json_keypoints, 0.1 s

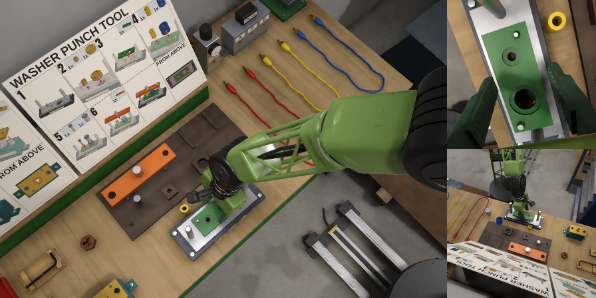R 939 86 73, 13 24 -96, 88 -48 0, 61. Camera 817 308 1118, 15 -34 -93, -92 -39 0
{"arm": {"points": [923.1, 57.0, 188.7, 903.0, 105.1, 73.3, 974.1, 66.4, 73.2]}}

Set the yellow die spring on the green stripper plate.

{"arm": {"points": [938.1, 61.6, 204.3, 927.5, 116.5, 90.8, 993.7, 70.8, 91.0]}}
